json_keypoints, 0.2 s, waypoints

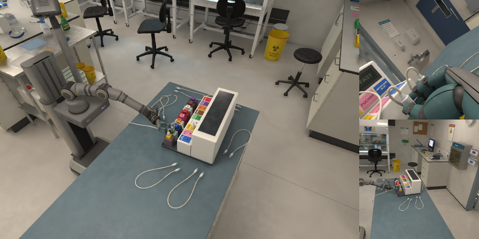R 794 88 965, 96 26 -6, 26 -97 3, 7, tips 19 32 104, 22 51 106, 8 51 106. Base. Camera 1273 -663 1977, -34 60 -72, 88 48 -1
{"arm": {"points": [678.6, 57.6, 971.7, 790.8, 101.4, 964.7, 797.8, 75.6, 965.5], "thumb": [19.3, 31.6, 103.8], "index": [21.7, 51.3, 105.9], "middle": [7.7, 50.8, 105.8]}, "base": [0.0, 0.0, 0.000]}

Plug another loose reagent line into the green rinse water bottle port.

{"arm": {"points": [680.7, 57.6, 996.3, 788.5, 110.0, 973.1, 800.2, 67.0, 973.2], "thumb": [11.6, 21.1, 104.6], "index": [20.3, 57.0, 105.5], "middle": [5.4, 57.3, 105.5]}, "base": [-0.2, 0.1, 0.000]}
